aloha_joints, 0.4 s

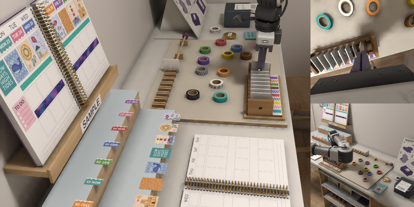R joints 63 88 -95 138 -100 92 -113, 575 14 95, 7 -9 -99, 13 -99 10, 2. Torso joints 648. Camera 442 1105 647, 35 -77 -53, -93 -37 -8
[1.103, 1.533, -1.662, 2.410, -1.751, 1.605, -1.968, 0.02, 0.648]

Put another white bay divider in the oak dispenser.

[1.100, 1.528, -1.677, 2.405, -1.765, 1.599, -1.968, 0.00, 0.648]
